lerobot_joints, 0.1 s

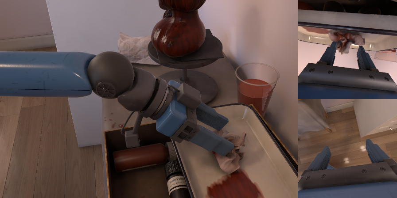R joints -22 17 101 4 -89 161, 582 6 146, 42 25 -87, 65 -76 10, 94. L joints 29 32 59 -7 -37 9, 703 578 105, 68 46 -58, -56 83 0, 56. Torso joints 652. Camera 902 124 540, -50 64 -59, 81 59 -5
{"right_j1.pos": -22.0, "right_j2.pos": 17.2, "right_j3.pos": 101.3, "right_j4.pos": 4.3, "right_j5.pos": -89.3, "right_j6.pos": 161.1, "right_grip.pos": 100, "left_j1.pos": 28.8, "left_j2.pos": 31.5, "left_j3.pos": 59.4, "left_j4.pos": -7.4, "left_j5.pos": -36.6, "left_j6.pos": 8.8, "left_grip.pos": 59, "t1.pos": 652.2}

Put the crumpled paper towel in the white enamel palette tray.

{"right_j1.pos": -22.0, "right_j2.pos": 17.2, "right_j3.pos": 101.3, "right_j4.pos": 4.3, "right_j5.pos": -89.3, "right_j6.pos": 161.1, "right_grip.pos": 100, "left_j1.pos": 28.8, "left_j2.pos": 31.6, "left_j3.pos": 59.4, "left_j4.pos": -7.4, "left_j5.pos": -36.6, "left_j6.pos": 8.9, "left_grip.pos": 59, "t1.pos": 652.2}
